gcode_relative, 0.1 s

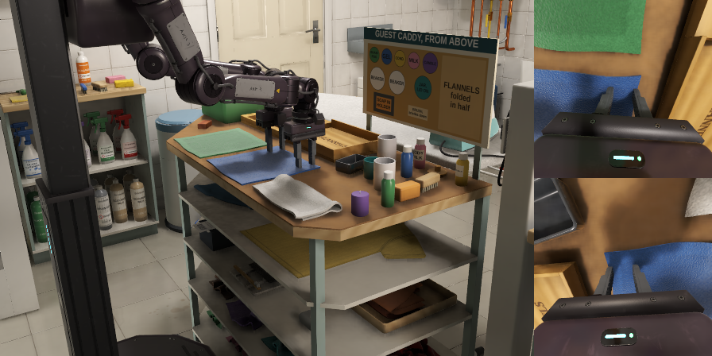R 534 -98 16, 0 0 -100, -100 1 0, 34. L 541 84 16, 0 0 -100, 100 0 0, 34. Base. Camera -289 -1399 528, 44 83 -34, 87 -48 -4

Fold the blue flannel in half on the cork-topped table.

T1 G91 G1 X0.1 Y0.1 Z0.7 A0.0 B0.0 C0.0 S29.0
T2 G91 G1 X0.0 Y0.0 Z0.0 A0.0 B0.0 C-0.5 S28.8
